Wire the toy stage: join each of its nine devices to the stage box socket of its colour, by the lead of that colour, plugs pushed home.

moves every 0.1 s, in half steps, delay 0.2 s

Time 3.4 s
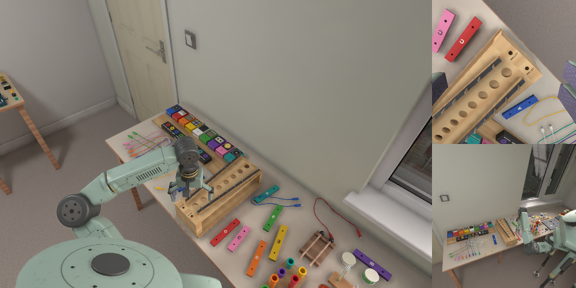C545 R481710393500600500400500508120e401677361

hold
R500494500
R500480500e500482500
R500464500e500464500
R500456500e500454500
R500460500e500458500
R500472500e498468501
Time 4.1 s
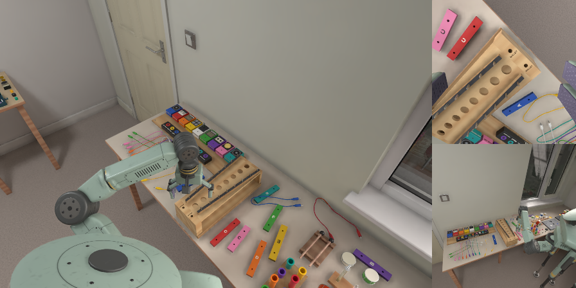C545 R481705393500600500400500508120e401673361

hold
hold
hold
hold
hold
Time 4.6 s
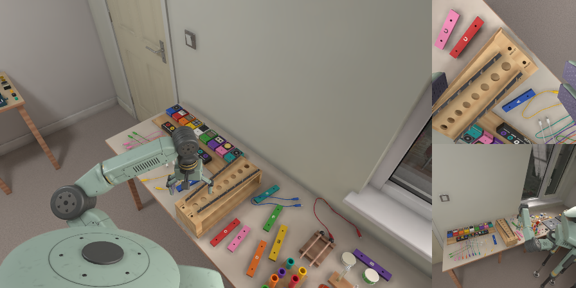C545 R481700393500600500400500508120e401667361

B502500500
B510502500
B520503500
B524504500
B516503500
hold
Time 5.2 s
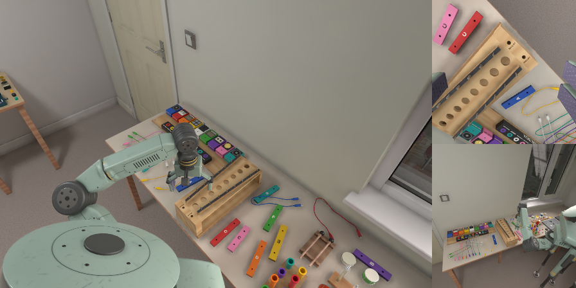C545 R481700398500600500400500508120e401667365

hold
hold
hold
hold
hold
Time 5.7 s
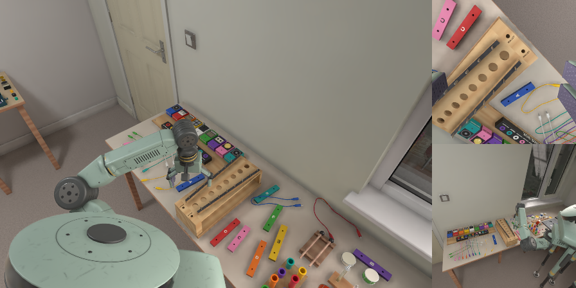C545 R480700401500600500400500508120e400667369

R521504505500496500460
R541510510500490500460
R555512512500472500460e541496537
R558512512500454500460e544498540
R554512510500438500460e541504540
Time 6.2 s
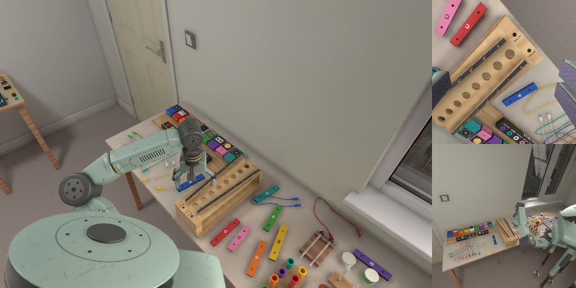C545 R486701402500600500400500502111e403665371

R544510510502432499460e533508533
R539510509502426499460e530504525
R536508509500424500460e530500521
R533508506500426500460e527502520
R533508506502426499460e527512525
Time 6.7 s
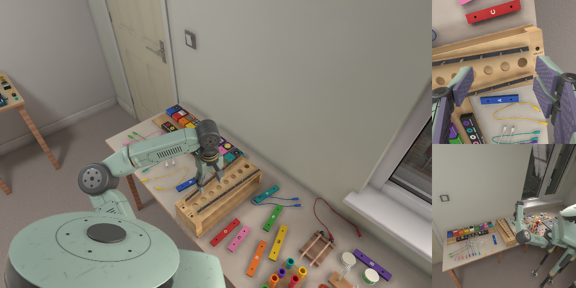C545 R498704405500600500416500446066e414666380

R533508508502426499500e527506520
R533508508500426500500e528506519
R535508507500424500500e529500516
R533508506500426500500e528506519
R532508507502426499500e528502515
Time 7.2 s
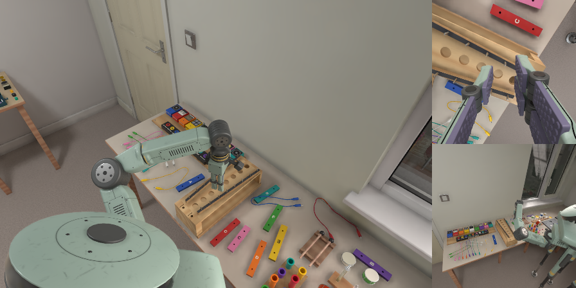C545 R507706406500600500468500405022e421667386

R532510507502424499500e528510519
R533508508500424500500e528500512
R535508507500426500500e529502513
R533510506500424500500e529502513
R532510507502426499500e527498510
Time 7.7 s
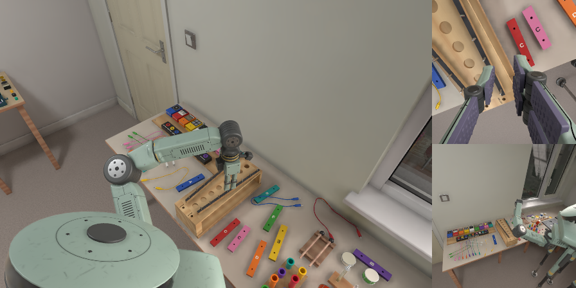C545 R516708408500600500534500406021e429668390

R532510507502426499500e528506512
R532508507500426500500e530504511
R535510507500424500500e531506512
R535508507502426499500e531506512
R532510507502426499500e529504509
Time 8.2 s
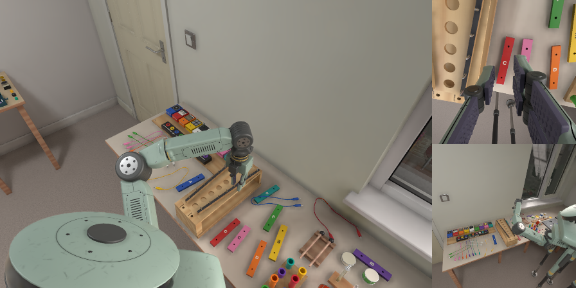C545 R524711410499600500586500448021e437669393

R532510507500424500500e531512512
R532510507500424500500e531508509
R535512507500426500500e528500505
R532510507502426499500e529508509
R532510507502426499500e529508509
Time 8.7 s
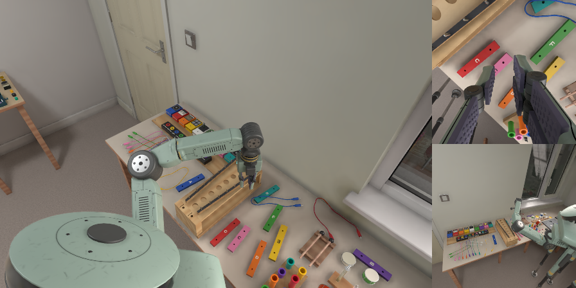C545 R533714412499600500599501514021e446671396

R532512507500426500500e528496502
R532512507500424500500e531500502
R532510507500426500500e530514508
R533512508502426499500e531508505
R535512507502426499500
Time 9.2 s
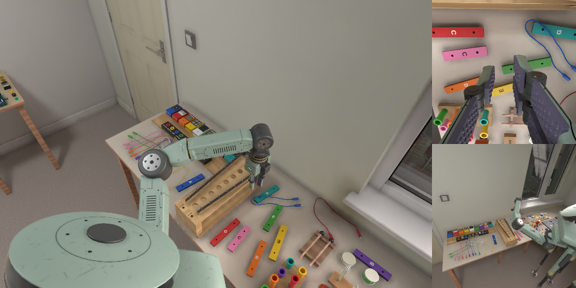C545 R542717414500600500569500573021e454671397

R536514506500426500500
R543518509500430500500
R554524510500436500500e552466480
R579534517502454499500e578472479
R602544523502478499500e603514490
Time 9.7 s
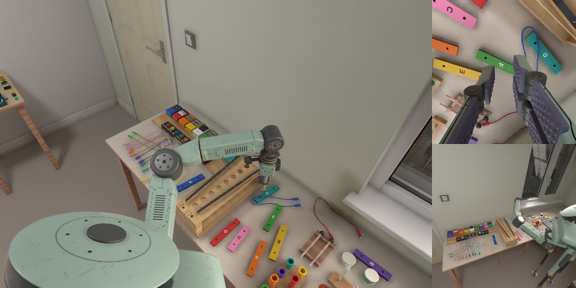C545 R552721416499600500510501599021e463671397

R616560525e620556500
R616570525
R610576522
R600584519
R584588518
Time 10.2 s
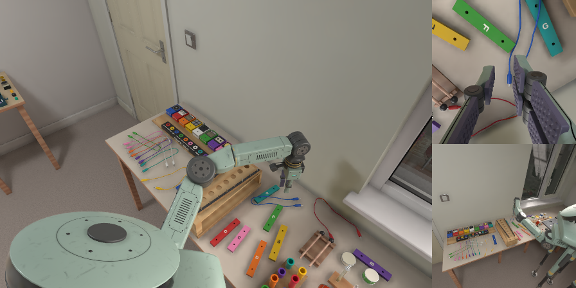C545 R579735422499600499495501600021e490676394

R568588515
R547576511
R529560506
R513536505
R505516504
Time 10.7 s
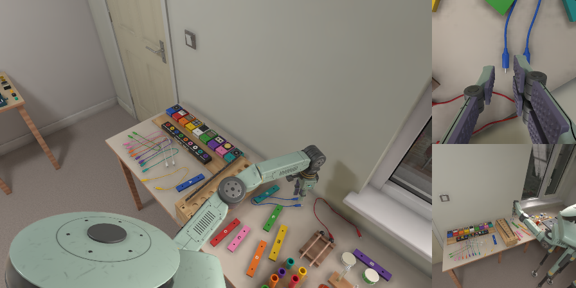C545 R596755425499600499495501600021e515694386

hold
hold
R492516499500498500500
R483534497
R482548498500498500500
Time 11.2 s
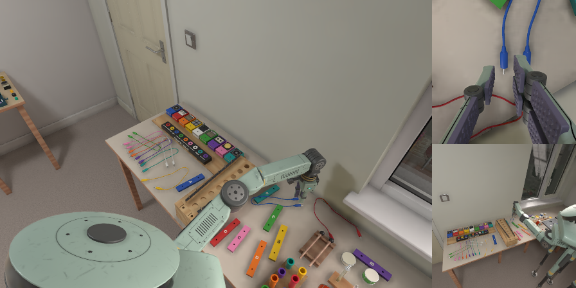C545 R598759426500600500495500600021e517697384

R489550498
R496542498499498498500
R499528498
R498514501
hold
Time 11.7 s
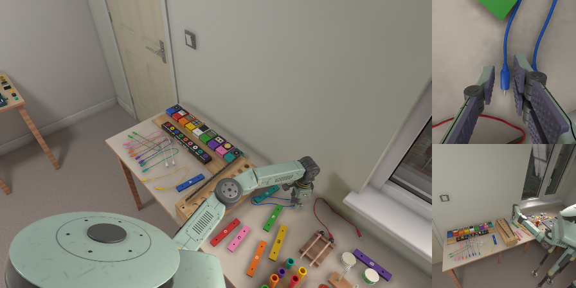C545 R595770425500600500493500600021e512700389

hold
R500500500
hold
R500506500
R500510500
R500512500
R500512500
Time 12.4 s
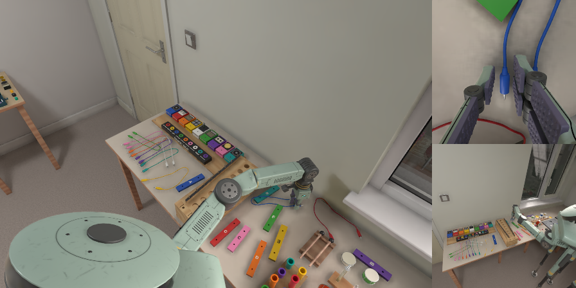C545 R594772425500600500493500600021e512701389

R500512500
R500500500
hold
hold
hold
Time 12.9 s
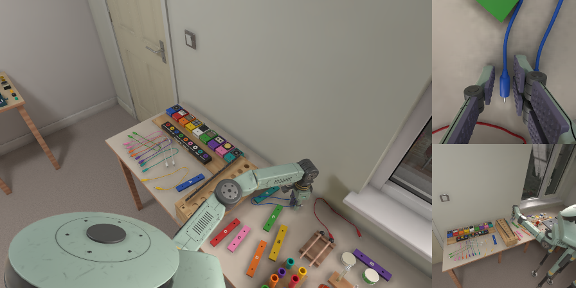C545 R594773425500600500493500600021e512702389

hold
hold
R500500500501500502500
R500500500501500502486
hold
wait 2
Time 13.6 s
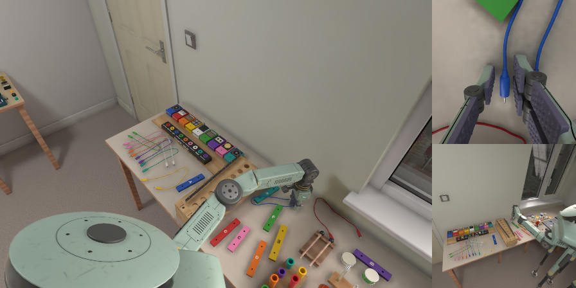C545 R594773425500600500493500600021e512702389

hold
hold
R500500500500502500496
hold
R500500500500500500500
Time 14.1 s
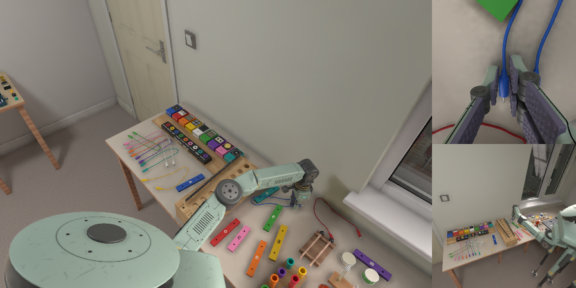C545 R594773425500600500493500600011e512702389

hold
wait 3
R498478501
R496454501500502500500
R490428503501512504500
R481412508501526509500
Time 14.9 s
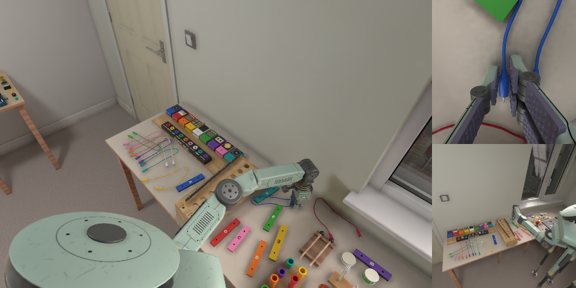C545 R594771425500600500494500600011e512701389

R470394514502544516500
R460386516502560520500
R456386517504568522500
R456390517508570521500
R464402516511570519500
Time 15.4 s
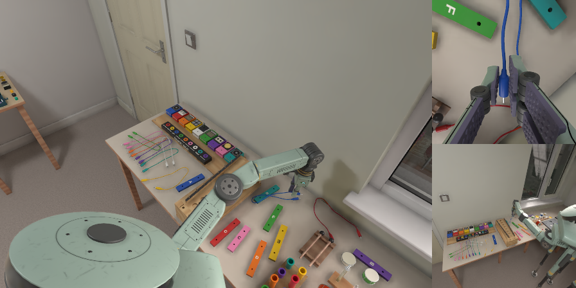C545 R588748428491600503523499597011e513690387

R476410515512572516500
R488418511510572515500
R493422510513572511500
R497424507512570506500
R501426504511570505500
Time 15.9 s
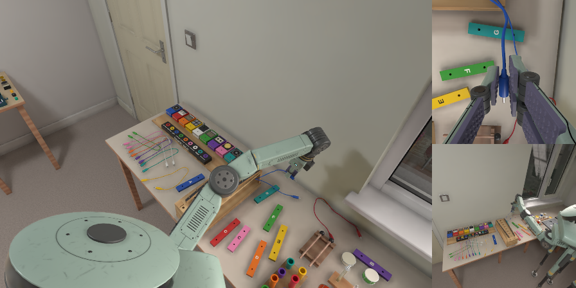C545 R580722432483596522577500563011e508676384

R504428502512572503500e452476515
R506428498514572502500e450496526
R505422497514572500500e446508531
R504420495513572498500e447508528
R501416492515572497500e449508524
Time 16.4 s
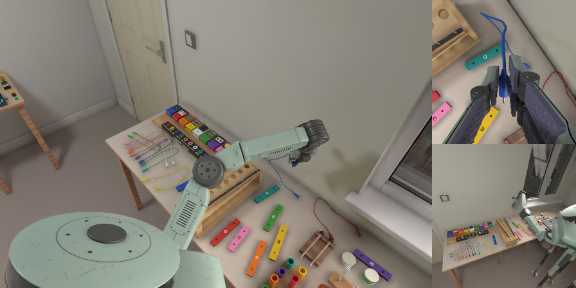C545 R581702433499592539600500504011e496667387

R502408489515572494500e451504521
R498394487517570490500e456504517
R492382486518568487500e457498511
R487378485516568484500
R485374486514570482500
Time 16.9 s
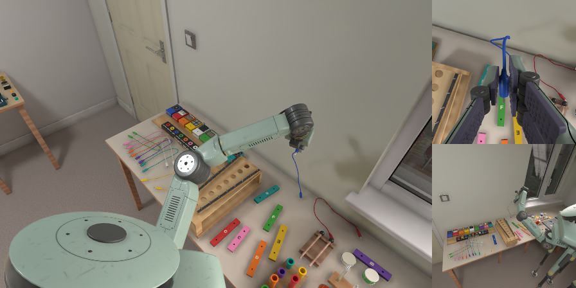C545 R581678430531585543581499442011e483668393

R477372489512570479500
R471374491509570479500
R462384498508562480500
R452398505506550484500
R430422523503528490500
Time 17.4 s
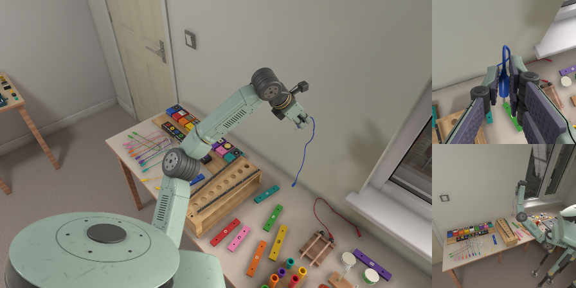C545 R576645427565573522532499405011e475665393

R409444538
R393472547500502500500
R384492551
R392504548
R407510542
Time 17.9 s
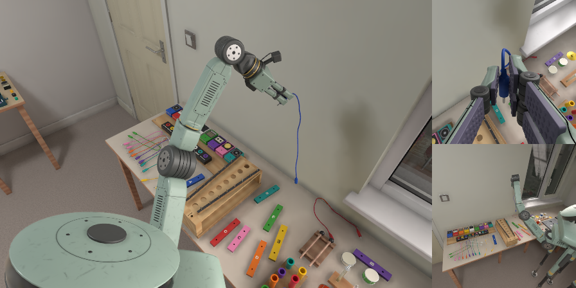C545 R556626433574567507509500400011e472656388

R429510531
R447510523
R472506513
hold
hold
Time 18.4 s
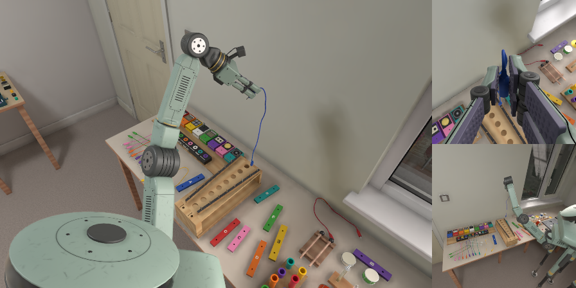C545 R533628443574567507509500400011e460658390

hold
hold
B501501500
B502503500
B505506500
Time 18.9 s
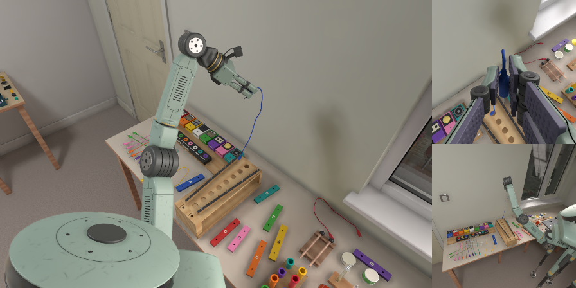C545 R532628444574567507509500400011e459658390

B508511500
B512515500
B515519500
B517522500
B519525500
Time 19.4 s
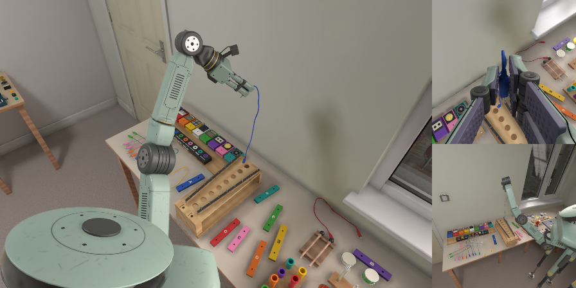C545 R528628447574567507509500400011e456658393

B522528500
B525531500
B527534500
B528537500
B530539500
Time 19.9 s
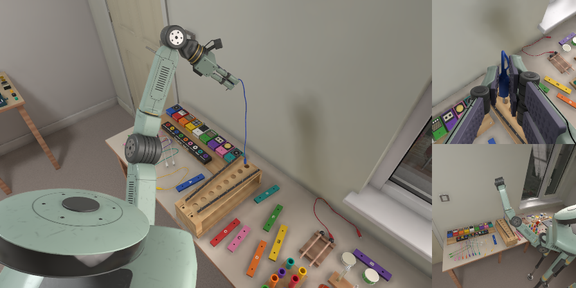C545 R516628459574567507509500400011e443658405

B532541500
B534543500
B534544500
B534544500
B535545500
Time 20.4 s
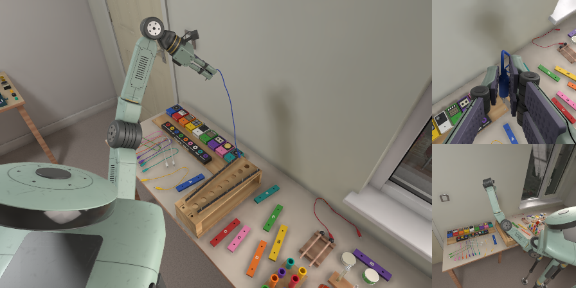C545 R496629477574567507509500400011e423658423

B536546500
B537547500
B536546500
B536546500
B535545500
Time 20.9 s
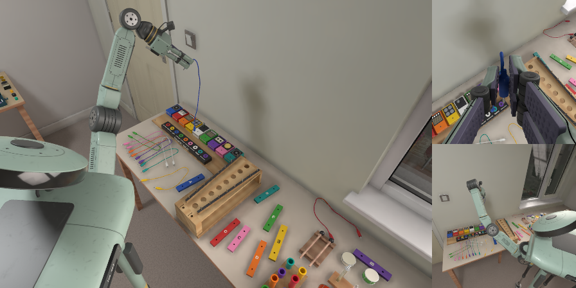C545 R474628497574567507509500400011e401658443

B534544500
B532541500
B531540500
B530538500
B527535500
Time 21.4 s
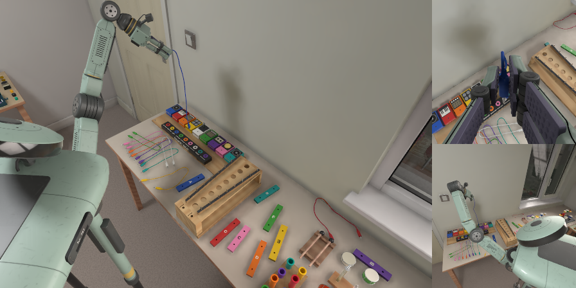C545 R452628517574567507509500400011e379658463

B526533500
B523530500
B521527500
B518524500
B516520501
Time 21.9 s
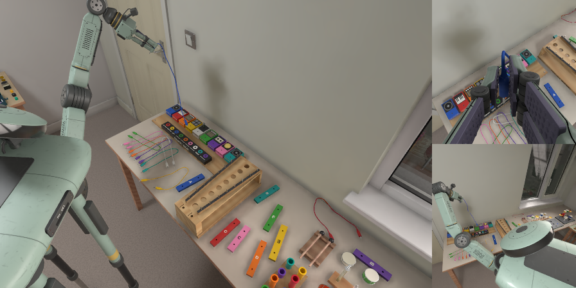C545 R435628532574567507509500400011e362658479

B513516500
B510512500
B507509500
B504505500
hold
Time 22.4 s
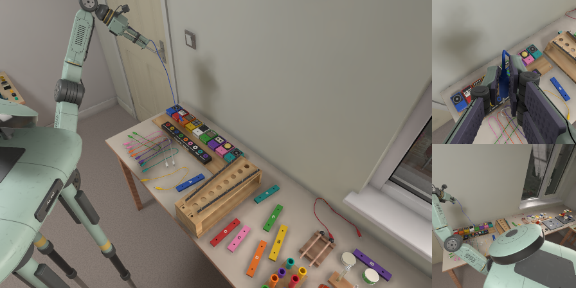C545 R426629541574567507509500400011e353658487

hold
hold
hold
hold
hold
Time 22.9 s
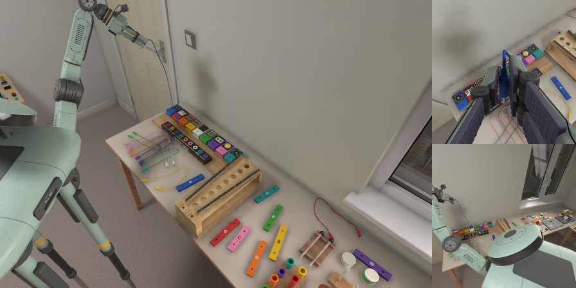C545 R425628542574567507509500400011e352658488

hold
hold
hold
hold
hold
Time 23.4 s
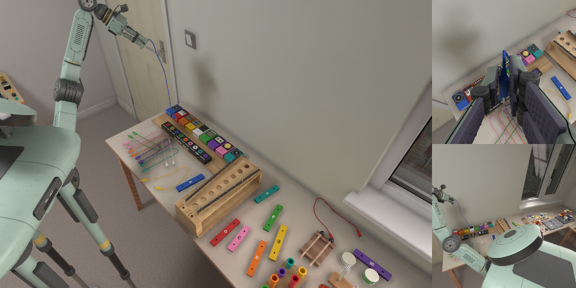C545 R424628542574567507509500400011e352658488

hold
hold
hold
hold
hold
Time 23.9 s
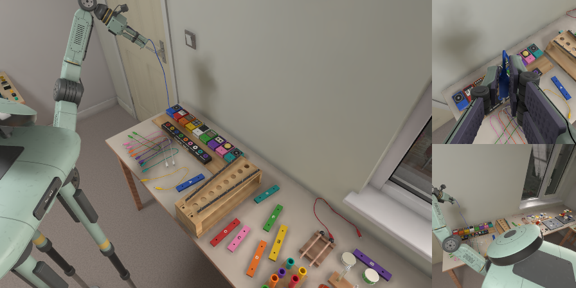C545 R424628542574567507509500400011e352658488

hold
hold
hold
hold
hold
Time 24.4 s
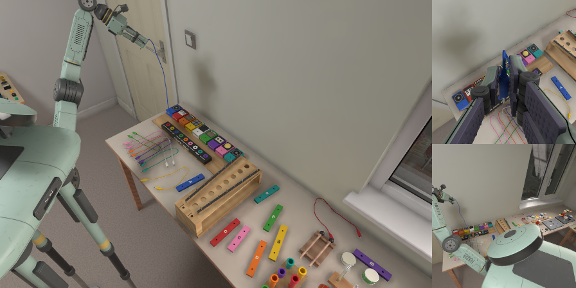C545 R424628542574567507509500400011e352658488

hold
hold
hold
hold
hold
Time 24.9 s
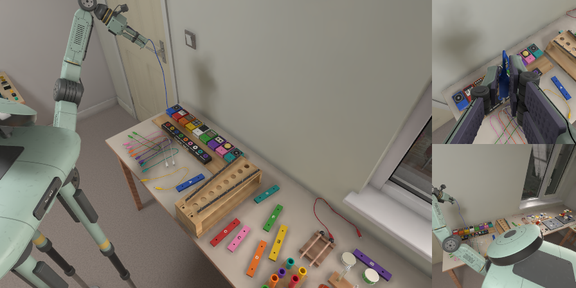C545 R424628542574567507509500400011e352658488

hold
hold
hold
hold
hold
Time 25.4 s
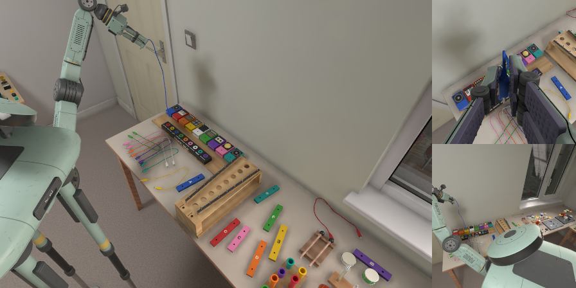C545 R424628542574567507509500400011e352658488

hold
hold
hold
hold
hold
